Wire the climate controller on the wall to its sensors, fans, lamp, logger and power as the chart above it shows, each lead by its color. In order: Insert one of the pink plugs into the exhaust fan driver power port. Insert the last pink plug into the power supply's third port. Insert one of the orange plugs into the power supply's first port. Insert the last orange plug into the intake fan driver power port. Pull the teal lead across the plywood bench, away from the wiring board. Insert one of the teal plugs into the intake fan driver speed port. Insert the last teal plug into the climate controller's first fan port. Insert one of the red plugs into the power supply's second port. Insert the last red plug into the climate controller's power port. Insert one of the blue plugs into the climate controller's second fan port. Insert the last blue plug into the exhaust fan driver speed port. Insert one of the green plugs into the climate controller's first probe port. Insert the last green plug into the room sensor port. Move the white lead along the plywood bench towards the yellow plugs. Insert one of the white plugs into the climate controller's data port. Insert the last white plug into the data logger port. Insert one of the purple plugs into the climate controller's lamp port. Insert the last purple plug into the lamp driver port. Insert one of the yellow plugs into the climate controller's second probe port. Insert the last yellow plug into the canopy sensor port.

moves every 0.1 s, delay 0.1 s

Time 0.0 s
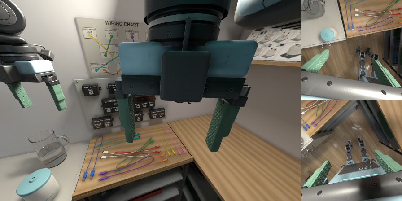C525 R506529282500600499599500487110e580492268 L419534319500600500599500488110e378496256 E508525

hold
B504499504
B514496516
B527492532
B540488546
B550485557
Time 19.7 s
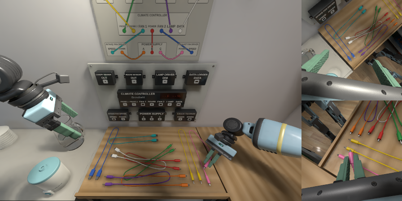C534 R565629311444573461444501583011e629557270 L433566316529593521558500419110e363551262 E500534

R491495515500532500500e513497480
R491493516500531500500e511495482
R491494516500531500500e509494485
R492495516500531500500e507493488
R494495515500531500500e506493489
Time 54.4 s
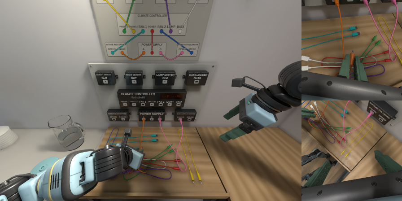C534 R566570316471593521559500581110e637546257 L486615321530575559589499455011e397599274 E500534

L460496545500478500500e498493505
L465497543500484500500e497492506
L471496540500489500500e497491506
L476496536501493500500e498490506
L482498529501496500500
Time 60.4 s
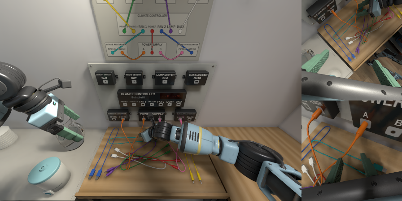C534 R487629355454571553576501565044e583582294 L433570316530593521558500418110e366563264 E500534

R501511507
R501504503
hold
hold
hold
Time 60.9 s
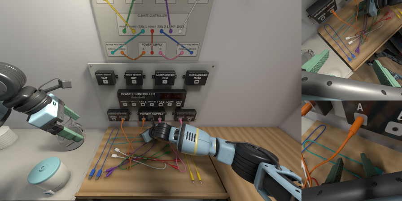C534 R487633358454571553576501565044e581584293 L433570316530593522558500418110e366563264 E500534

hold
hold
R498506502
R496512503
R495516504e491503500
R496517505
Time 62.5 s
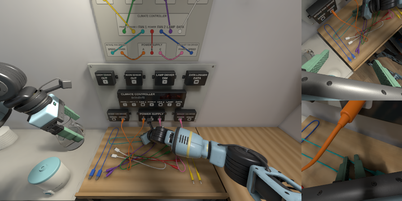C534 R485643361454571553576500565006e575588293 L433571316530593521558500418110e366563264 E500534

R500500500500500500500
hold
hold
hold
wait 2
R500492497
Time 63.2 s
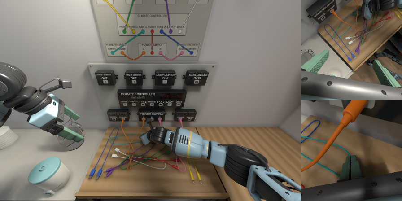C534 R485643360454571553576500565002e575588293 L433571316530593521558500418110e366563264 E500534

R500484492
R500479487
R501480484
R501482480
R501485478e512496499
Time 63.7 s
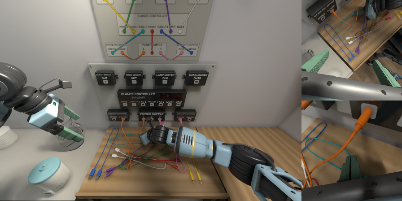C534 R485635355454571553576500565002e579586293 L433571316530593521558500418110e366563264 E500534

R500489475500498500500
R499492474500496500500
R497497472500494500500
R497500472500493500500
R496501472500492500500
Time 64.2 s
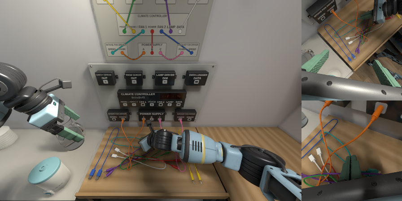C534 R485629342451571551572500569002e585586291 L433571316530593521558500418110e366563264 E500534

R496501472500491500500
R496503471499491500500e507499498
R496504471499492500500e506500498
R495506473500492500500e504503497
R494510474500492500500e502506496
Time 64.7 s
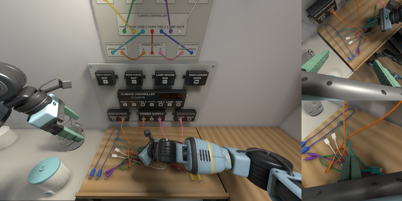C534 R483630327444571543561501579001e590587289 L433571316530593521558500418110e366563264 E500534

R492513476500493500500e499508496
R491515478500494500500e497509495
R491517480500495500500e496511494
R493519482500496500500e496512494
R495520487e496512494
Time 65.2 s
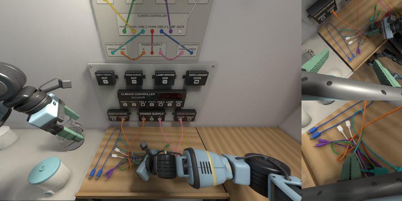C534 R479637314439571536551500586001e589591287 L433570316530593522558500418110e366563264 E500534

R496518492500499500500
R497511496
hold
hold
hold
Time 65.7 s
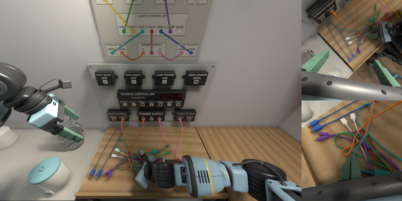C534 R477642311438570535549499587001e588595285 L433570316530593522558501418110e366563264 E500534

hold
R498508497498500499529
hold
hold
hold
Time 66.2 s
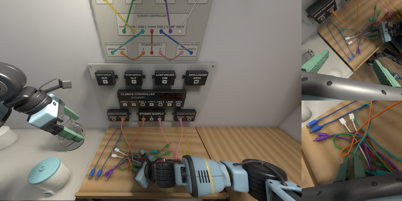C534 R478642312439570536550499587019e588595285 L433570316530593521558500418110e366563264 E500534

hold
hold
R495506492
R495497492
R495486493
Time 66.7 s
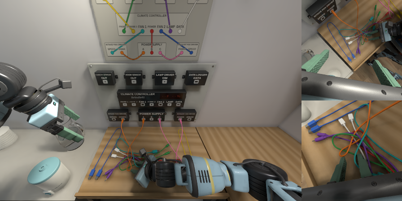C534 R478642312439570536550499587029e588595284 L433571316530593521558500418110e366563264 E500534

R498471498
R500466500
R501471501e502482510
R500478500
R500489500
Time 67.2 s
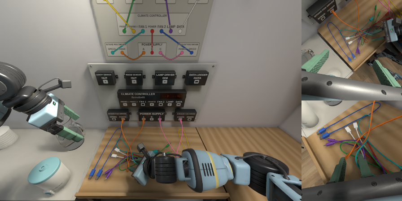C534 R477631310439571534549500587030e588589288 L433570316530593522558500418110e366563264 E500534

hold
R500500500
hold
hold
hold
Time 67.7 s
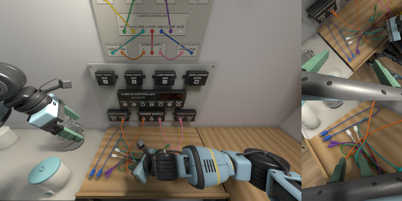C534 R477627310439571534549500587030e588587289 L433571316530593521558500418110e366563264 E500534

hold
R500503501498500496514
R501507502495501491500
R502512504491502486500
R503516505488502481500
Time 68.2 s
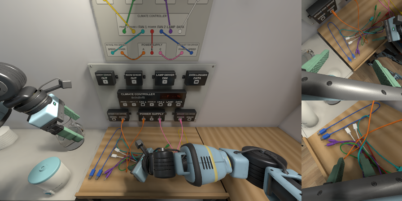C534 R477628310442574533549500587039e586585291 L433571316530593522558500418110e366563264 E500534

R504517505486502477500
R504516504486503476500
R505512504486503477500
R505503503487502480500
R505484502492501488500
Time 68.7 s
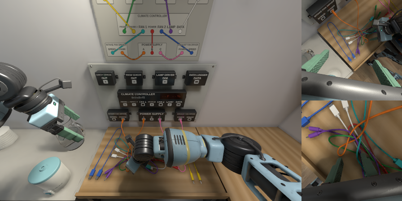C534 R480636313479597513554500584044e568578298 L433571316530593521558500418110e367563264 E500534

R505467500e498479507
R506460499e506477507
R506461500
R504470500
R502478500
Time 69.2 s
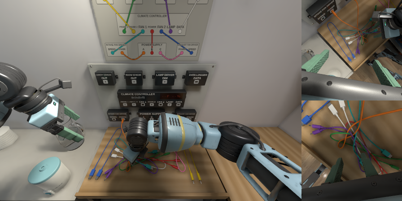C534 R483621313490599506555500584044e565567302 L433571316530593521558500418110e366563264 E500534

R501489500
R501496500
hold
hold
R508496501500500501540 L510502499500501500460
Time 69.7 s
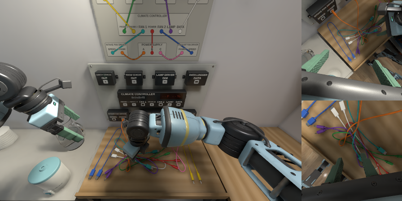C534 R483615313490599506555500584044e566565303 L433571316530593521558500418110e366563264 E500534

R518491501501501501540 L523505499500504500460
R532484501502501502540 L538509500500506499460
R542478501502501503540 L549513500500508499460
R548474501502501503534e552487491 L555517499501509499460
R551473501502501503500e554485486 L557520498501510499460
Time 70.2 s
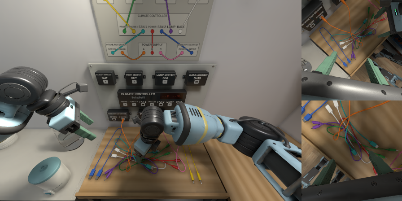C534 R493610314488599508555500583083e579563301 L444573316532593520553500415072e374566274 E500534

R552473501502501504500e554487481 L557523498501510498500
R551473501502501504500 L555526499501510498500
R551473501502501503500 L552532499500509499500
R552472501503501503500 L550535499500508499500
R552473501503501503500 L547539499501508498500
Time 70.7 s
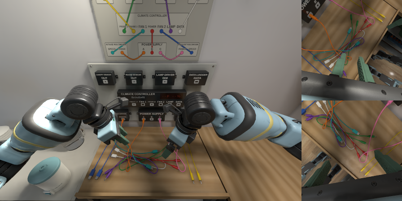C534 R523593314480597513557501582110e608556290 L477588315537592514535500406030e393576287 E500534

R551473501502500503500 L544542500501508498500
R551473501502501503500 L540544503500507499500
R551473502502501503500e535488459 L535545509500506499500
R548474501502501503500e528486461 L527544517501504499500
R543477501502501502500 L519541524501503499500
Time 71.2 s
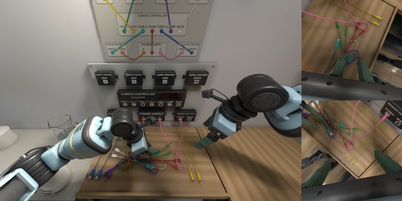C534 R551579315474595518558501581110e630550270 L500610317540591508521500402030e410588289 E500534

R532483501502501502500 L510537530
R521490501 L504534532
R510494501 L500525528
L499517521
R500500500 L498508512
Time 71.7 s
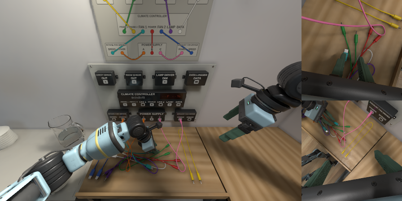C534 R566571316471593521559501580110e637547258 L506629331541591507518500402030e418592289 E500534

L498503504
hold
hold
L498510500501502498493
L496519500501503496500
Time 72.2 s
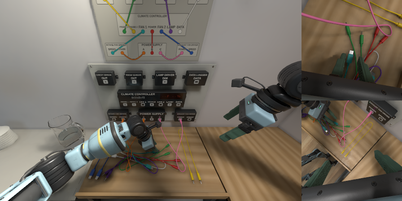C534 R566571316471594521559501580110e637547258 L506631334541591508518500402030e418593289 E500534

L495522500500503497500
L498518501500502498500
L500516500
L500514499
L500509500
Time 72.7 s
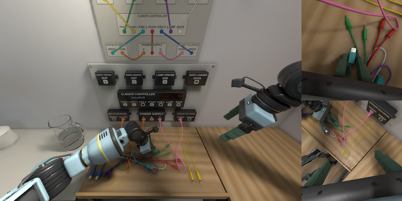C534 R566571316471594521559501580110e637547258 L505641334546589507514500401023e417597285 E500534

R500500500
hold
hold
L500503500
L500501500500500500477
hold
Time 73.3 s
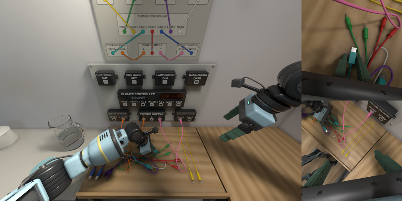C534 R566571316471594521559501580110e637547258 L505642334546588506514500401023e417597285 E500534

hold
L500501499
L500499499
L500490496
L500479493e493492505
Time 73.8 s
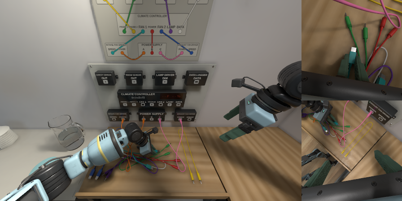C534 R566571316471594521559501580110e637547258 L505642333546588506514500401015e417598285 E500534

L500469488
L500465483
L500461474
L497459466500499500500
L485457469500491500500
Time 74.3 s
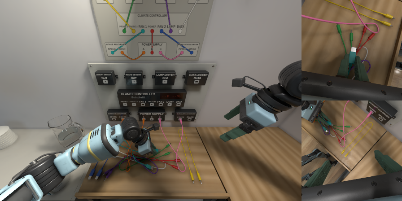C534 R566570316471594521559501580110e637547258 L504623323546588507515500401015e412593286 E500534

L472455478499483500500
L460458492499476500500
L453464505499470500500
L449471512499468500500
L448478513499467500500
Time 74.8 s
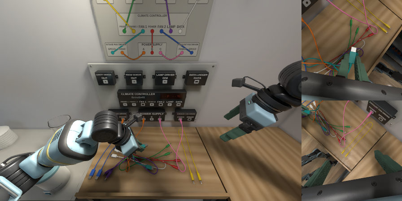C534 R566570316471594521559501580110e637547258 L486602318540588525552500415015e399587284 E500534

L447487513499467500500
L447495513499468501500
L447505514500468501500
L447513515500468500500
L447519520500470500500e478499477
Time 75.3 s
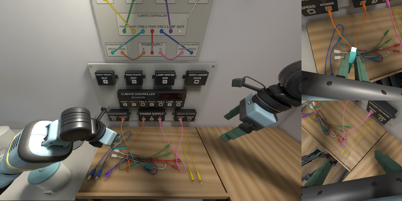C534 R566570316471594521559501580110e637547258 L458599325519588543591500459015e384583275 E500534

L450522526500473500500e484499482
L459521530500479501500e492500490
L469518534500486501500
L477514538500493500500
L483513539500497500500
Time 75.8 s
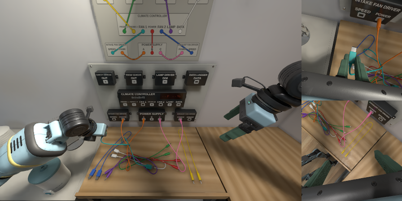C534 R566570316471594521559501580110e637547258 L436609340501589546600500498015e377584268 E500534

L488510533
L493507524
L497503513
hold
hold
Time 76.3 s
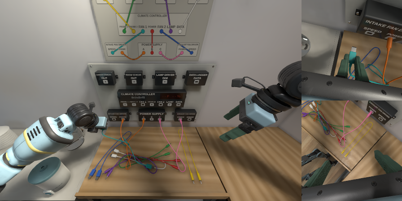C534 R566571316471594521559501580110e637547258 L431613353501589546600500499015e381584271 E500534

hold
hold
hold
L507501506501500500500
L513501512502499500500
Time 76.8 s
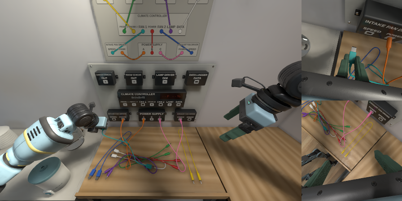C534 R566571316471594521559501580110e637547258 L431613353501589546600500499015e381584271 E500534

L518502516
L518502517502499500500
L513501515502499500500
L507501513
L503500512
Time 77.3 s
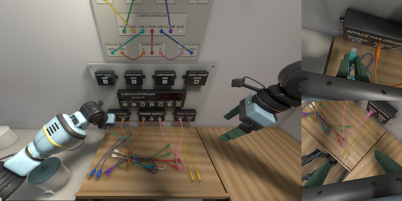C534 R566571316471594521559501580110e637547258 L439614361500587549600500501015e389586278 E500534

L501500510
L500500509
L500500508
L500500508
L500500510
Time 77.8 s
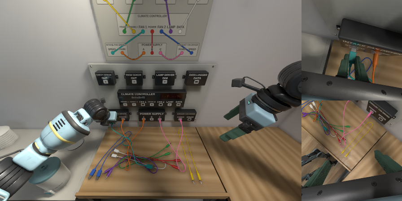C534 R566570316471594521559500580110e637547258 L439614366500587549600500501015e392586281 E500534

hold
hold
hold
L500500509502500500500
L500500512503500500500
hold
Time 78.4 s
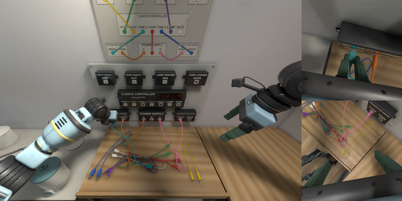C533 R566570316471594521559500580110e637547259 L439614368499588548600500501015e394585283 E500534

hold
R500501502 L500500506
L500500503501500500500
L500500501
L501500499
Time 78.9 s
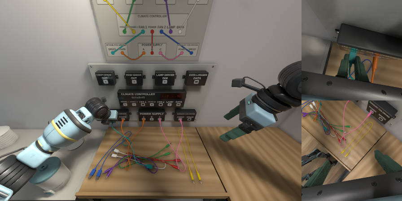C534 R566570316471594521559500580110e637547258 L439614368499587548600500501015e394585282 E500534

hold
L501500499
hold
hold
L500500499500500499513
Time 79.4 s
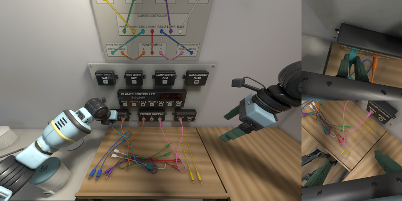C534 R566571316471594521559501580110e637547258 L439614368499587549600501501015e393585282 E500534

hold
hold
hold
L500495497
L500486492
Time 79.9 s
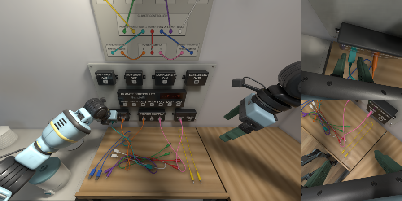C534 R566571316471594521559501580110e637547258 L439614367500587549600500501028e393585281 E500534

L500478484e490491498
L500475476
L502480464500502500504
L505488452500504500500
L513497449502511501500
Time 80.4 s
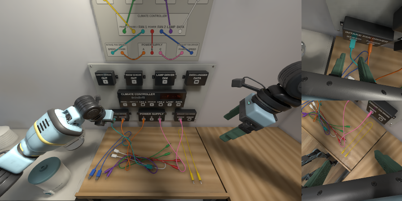C534 R566571316471594521559501580110e637547258 L440603354501587550600500499032e387583279 E500534

L525502456504522501500
L534506466505529500500
L537508473506531499500
L538509476506531498500
L537508476505531497500e494502491
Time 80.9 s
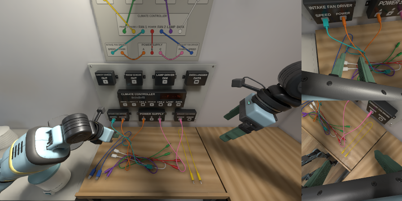C534 R566571316471594521559501580110e637547258 L455605334523582552590502456032e380586269 E500534

L537508476505531496500
L536510476505531496500
L536511475505531496500
L536511475505531495500
L535512474504531495500
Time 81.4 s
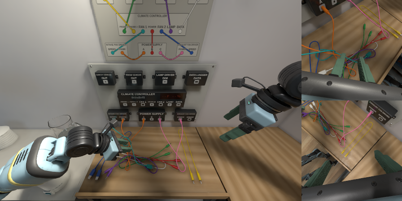C534 R566571316471594521559501580110e637547258 L475611321555575536552504414032e378588265 E500534

L534513474504531495500
L534514474503531494500
L534515474502530494500
L530519483502527495500
L524527500501522496500
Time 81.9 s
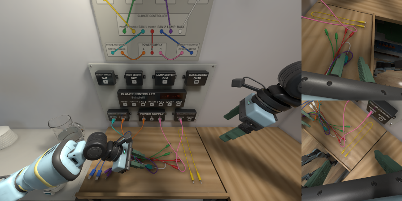C534 R566571316471594521559501580110e637547258 L493618307574567502498506400032e385593268 E500534

L515528512500515497500
L506522517
L500513513
L499505506
hold
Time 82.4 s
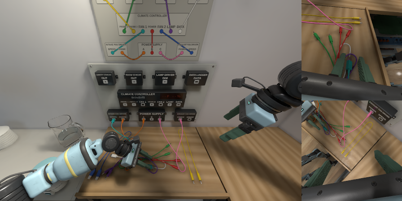C534 R566571316471594521559501580110e637547258 L498629313576564489480506402032e395598273 E500534

hold
L500502501504499503500
L500505501509498506500
L500508500514496510500
L500511500517495513500
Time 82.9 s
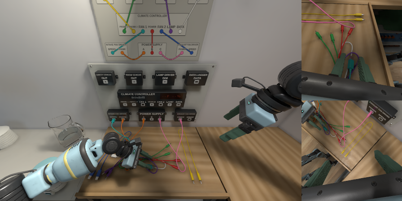C534 R566571316471594521559501580110e637547258 L498631313572570497482514403032e394597273 E500534

L500510500517495513500
L500509501515495512500
L499511501510496508500
L500514501506498505500
L499515500
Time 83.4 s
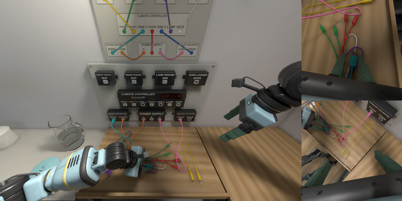C534 R566571316471594521559501580110e637547258 L498636313556580521485535408032e396598273 E500534

L499512500
L499508500
hold
hold
hold
L500497500
